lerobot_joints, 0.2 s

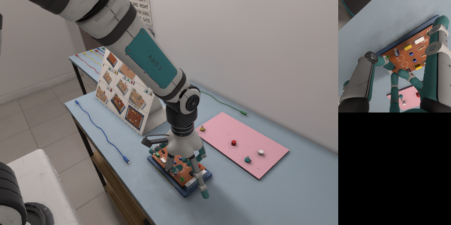R joints 0 19 128 0 34 -3, 467 3 872, 0 0 -100, 100 6 0, 16, tips 0 -16 132, 109 -35 133, 9 13 132, -9 13 133, -112 -36 130. Torso joints 653. Base. Camera 195 -317 1403, 47 64 -61, 77 -63 -7
{"j1.pos": -0.3, "j2.pos": 19.1, "j3.pos": 127.5, "j4.pos": 0.1, "j5.pos": 33.5, "j6.pos": -3.4, "grip.pos": 10, "thumb_x.pos": 0.0, "thumb_y.pos": -16.3, "thumb_z.pos": 132.4, "index_x.pos": 109.0, "index_y.pos": -35.0, "index_z.pos": 132.8, "middle_x.pos": 9.1, "middle_y.pos": 12.7, "middle_z.pos": 132.4, "ring_x.pos": -9.0, "ring_y.pos": 12.6, "ring_z.pos": 132.9, "little_x.pos": -112.5, "little_y.pos": -36.4, "little_z.pos": 129.6, "t1.pos": 652.8, "forward.pos": 0.0, "left.pos": 0.0, "turn_left.pos": 0.0}

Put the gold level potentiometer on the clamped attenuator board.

{"j1.pos": -2.7, "j2.pos": 22.6, "j3.pos": 121.7, "j4.pos": 0.0, "j5.pos": 36.0, "j6.pos": -12.9, "grip.pos": 8, "thumb_x.pos": 0.0, "thumb_y.pos": -15.3, "thumb_z.pos": 131.4, "index_x.pos": 112.5, "index_y.pos": -36.3, "index_z.pos": 129.4, "middle_x.pos": 8.1, "middle_y.pos": 11.7, "middle_z.pos": 131.4, "ring_x.pos": -8.0, "ring_y.pos": 10.6, "ring_z.pos": 131.9, "little_x.pos": -112.9, "little_y.pos": -36.6, "little_z.pos": 129.4, "t1.pos": 652.8, "forward.pos": 0.0, "left.pos": -0.1, "turn_left.pos": 0.0}
